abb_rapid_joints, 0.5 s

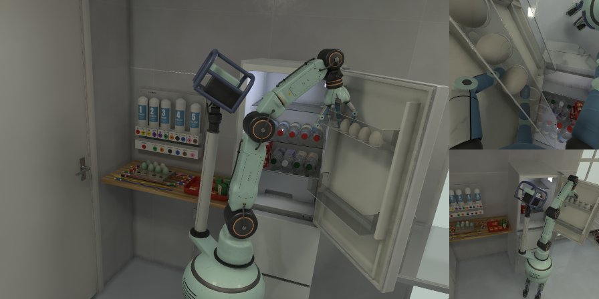R joints 21 -4 50 1 111 -126, 335 -115 654, 31 -13 -94, -24 95 -21, 96, tips 0 -44 147, 97 56 127, -9 7 148. Torso joints 317. Base. Camera -690 -943 925, 50 81 -31, 86 -51 7
MoveAbsJ [20.6,-4.0,49.8,0.6,110.6,-125.7], vmax, fine, tool0;
g_MoveTo 95.8;
Set_thumb [0.0,-44.4,146.7];
Set_index [96.9,56.0,127.3];
Set_middle [-8.8,7.3,148.3];
Set_torso [317.0];
Set_base [0.0,0.0,0.0];

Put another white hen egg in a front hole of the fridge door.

MoveAbsJ [20.6,-3.9,49.8,0.8,110.6,-125.7], vmax, fine, tool0;
g_MoveTo 108.2;
Set_thumb [0.0,-59.8,146.7];
Set_index [97.6,56.4,126.5];
Set_middle [-12.6,9.3,148.2];
Set_base [0.1,0.1,0.0];
